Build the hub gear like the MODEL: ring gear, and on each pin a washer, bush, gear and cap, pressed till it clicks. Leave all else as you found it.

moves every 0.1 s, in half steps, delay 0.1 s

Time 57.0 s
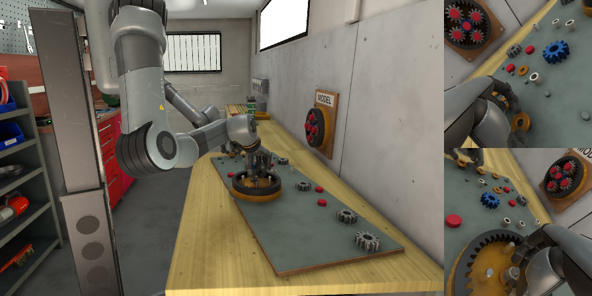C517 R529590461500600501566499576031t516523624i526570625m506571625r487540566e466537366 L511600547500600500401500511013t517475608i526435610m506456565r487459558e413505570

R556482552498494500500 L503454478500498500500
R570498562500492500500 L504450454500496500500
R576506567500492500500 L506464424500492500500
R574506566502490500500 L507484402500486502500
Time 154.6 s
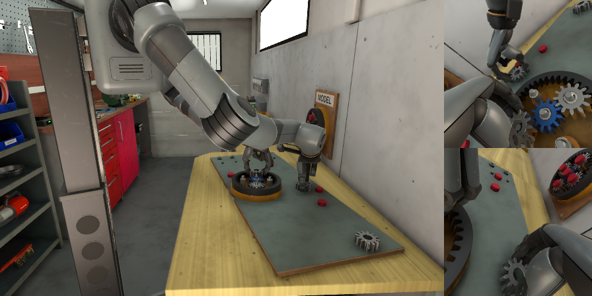C517 R570599463500600500534500594040t516515623i526570624m506574624r487540559e504527377 L530590470500600500400500506040t517482624i526426625m506426624r486457556e449528541

Rt502520497i499491498m500490498r500501498
hold
Lt502484497i500508498m500507498
Rr500502499 Lt501494499i500503499m500503499
Lt500501500i500499500m500499500
Lt500501500m500499500
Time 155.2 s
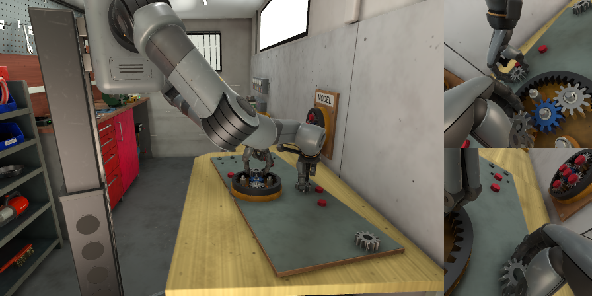C517 R570599463500600500534500594040t516516624i526570624m506574625r487541557e504527377 L530590470500600500400500506041t517483624i526426624m506425624r486457556e449528541

Lt500501500i500498500m500498500
Lt500502500i500498500m500498500
Lt500504500i500496500m500496500
Lt500503500m500497500r500501503
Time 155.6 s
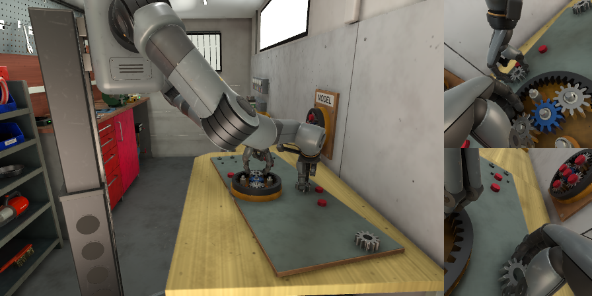C517 R570599463500600500534500594040t517516624i526570624m506574625r486543556e504527377 L530590470500600500400500506045t517485624i526423624m506423624r486457556e449528541

Lt500501500r500501505
Lr500500506
Lr500501506
Lr500501505
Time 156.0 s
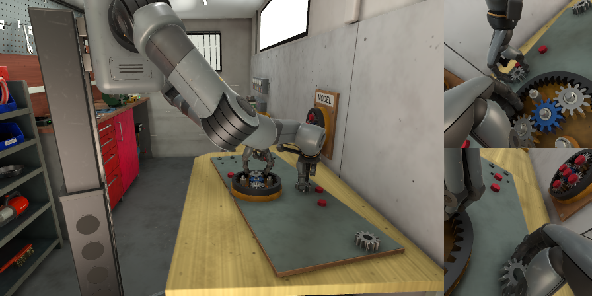C517 R570599463500600500534500594040t517516624i526570624m506574625r486543556e504527377 L530590470500600500400500506051t517487624i527420625m506420624r487458561e449528541

hold
Lr500501502
hold
R500498500 Lt500497500i500502500m500502500r500500501
R500488500 L498488502i500501500m500501500
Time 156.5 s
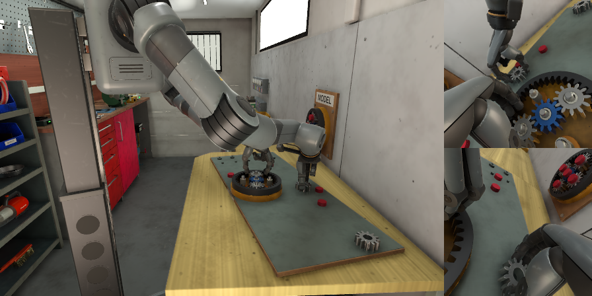C517 R570599463500600500534500594040t517516624i526570624m506574625r486543556e504527377 L530590470500600500400500506050t517487624i527420625m506420624r487460566e449528541

R498474500 L496476503t500491499i500504500m500504500r500500498
R488454500t503520497m500489497 L479476517500506500500t500499500i500501500m500501500r500500499e488484531
R476440499 L460484531500514500500t500492499i500505499m500504499r500500499e471478551
R450444499500498500500e486486458 L446498543500522500500t500502500i500501500m500500501r500500501e457472561
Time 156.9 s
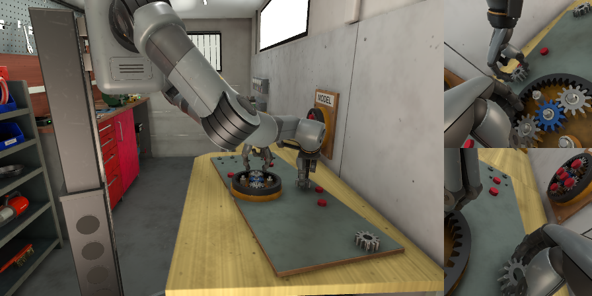C517 R569593462500600500534500594040t517515624i526570624m506574625r486543556e504526375 L529587471499600500400499507042t517481623i526423625m506423624r487460565e448526544

R424456498500496500500 L441510549500528500500i500499500e451466562
R410468496500494500500 L441514551500532500500i500498501m500499501
R408476496500494500500 L443516547500534500500
R416482497 L448518543500530500500
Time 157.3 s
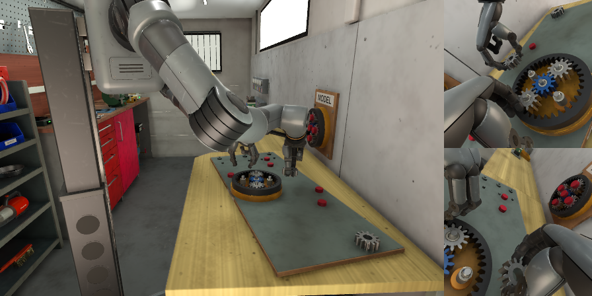C517 R555584462501600500531499595040t518515624i526570624m506574625r486543556e499524365 L517588482500600500404500527043t517482623i526423625m506423625r487460566e438519557

R432488497500496502500 L454520540500524500500
R456504498 L470524526500514502500
R480516499 L486524512500506502500
R494514499 L497516504
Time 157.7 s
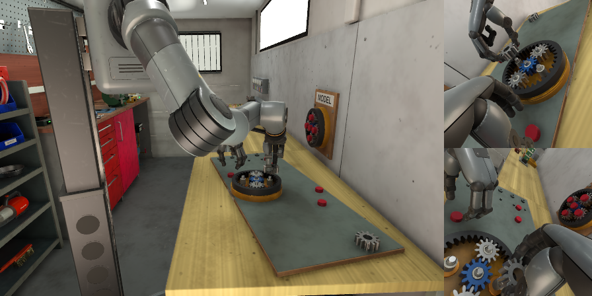C517 R540582461501600500529500596040t518515624i526570624m506574625r486543556e492524360 L507592490500600500410500544043t517483623i526423625m506423625r487460566e430513564

R500506498 L500506500
hold
hold
L500500500t500498500i500503499m500503499
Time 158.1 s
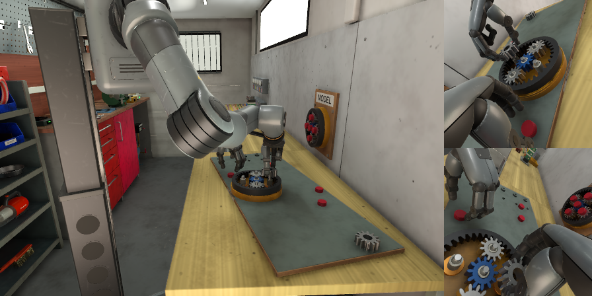C517 R540584461500600500529500596040t518515624i526570624m506574625r486543556e491525360 L507594490500600500410500544043t517483623i526423625m506423625r487460566e429514564

R500502500 L502504500t500496500
R502506500500498500500 L504508499t500499501i500502500m500502500
R500508498500496500500t501520496m500490497 L502510498t500496500i500502500m500502500
R500508498500496500500 L500510500t500489498i500505499m500505499r500500498
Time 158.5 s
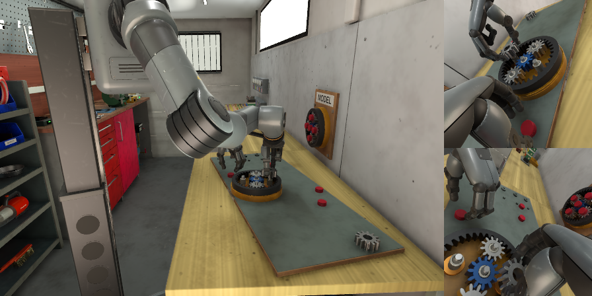C517 R540585461500600500528500596040t518515624i526570624m506574625r486543556e491525360 L507595490500600500410500544038t517480623i526426624m506426624r487460566e430514564

R500508498500496500500 L500510500t500499500i500501500m500501500r500500501
R500508500 L500510500t500503500m500499500r500500501
R502508500 L500512500
R502506500 L500512500i500499500
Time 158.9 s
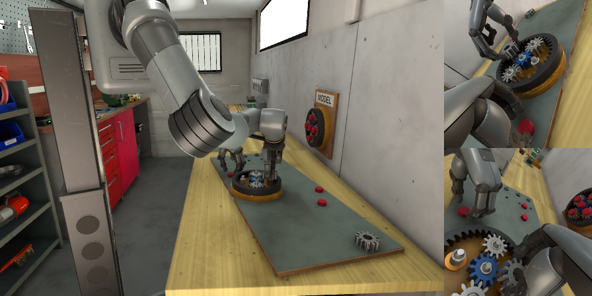C517 R540587461500600500526500597040t517515624i526570624m506574625r486543556e492525360 L507597490500600500410500544033t517477623i526428624m506428624r487460567e430515563

R502506500 L498512500i500499500
R500508500 L498510500
R500508502 L500510500
R498506502 L500510500
